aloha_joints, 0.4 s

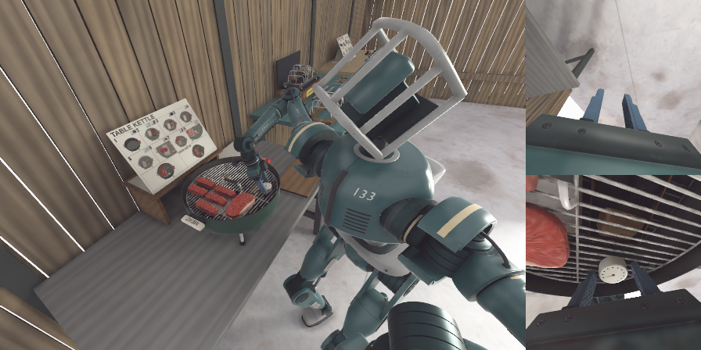R joints 68 119 -82 140 -76 85 55, 152 -382 216, -26 19 -95, -58 -82 0, 62. L joints 99 73 -71 125 -86 101 50, 391 304 380, 31 0 -95, 1 100 1, 34. Torso joints 385. Base. Camera 484 305 856, -34 -72 -61, -88 48 -7
[1.735, 1.283, -1.236, 2.177, -1.497, 1.756, 0.880, 0.31, 1.188, 2.070, -1.425, 2.438, -1.327, 1.490, 0.954, 0.56, 0.385, 0.000, 0.000, 0.000]

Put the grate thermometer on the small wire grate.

[1.735, 1.283, -1.236, 2.177, -1.497, 1.756, 0.880, 0.31, 1.247, 2.106, -1.196, 2.434, -1.126, 1.688, 0.975, 0.56, 0.385, 0.000, 0.000, 0.000]
